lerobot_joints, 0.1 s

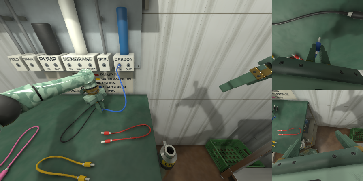R joints 112 74 -53 124 144 -122 76, 426 -307 322, 52 20 -83, 34 -94 -1, 110. L joints 100 33 -93 66 138 -104 123, 595 212 48, -13 -21 -97, 85 -52 0, 13. Torso joints 259. Base. Head 0 33. Camera 189 0 454, 84 0 -55, 0 -100 0
{"right_j1.pos": 111.6, "right_j2.pos": 74.0, "right_j3.pos": -52.5, "right_j4.pos": 124.0, "right_j5.pos": 144.2, "right_j6.pos": -122.1, "right_j7.pos": 76.1, "right_grip.pos": 100, "left_j1.pos": 99.8, "left_j2.pos": 33.2, "left_j3.pos": -93.2, "left_j4.pos": 66.3, "left_j5.pos": 137.7, "left_j6.pos": -103.8, "left_j7.pos": 123.0, "left_grip.pos": 12, "t1.pos": 259.1, "forward.pos": 0.0, "left.pos": 0.0, "turn_left.pos": 0.0, "pan.pos": 0.0, "tilt.pos": 33.1}

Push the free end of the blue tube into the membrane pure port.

{"right_j1.pos": 111.6, "right_j2.pos": 74.0, "right_j3.pos": -52.5, "right_j4.pos": 124.0, "right_j5.pos": 144.2, "right_j6.pos": -122.1, "right_j7.pos": 76.1, "right_grip.pos": 100, "left_j1.pos": 104.7, "left_j2.pos": 33.8, "left_j3.pos": -93.5, "left_j4.pos": 67.4, "left_j5.pos": 139.9, "left_j6.pos": -110.2, "left_j7.pos": 122.6, "left_grip.pos": 0, "t1.pos": 259.2, "forward.pos": 0.1, "left.pos": 0.0, "turn_left.pos": 0.0, "pan.pos": 0.0, "tilt.pos": 33.1}
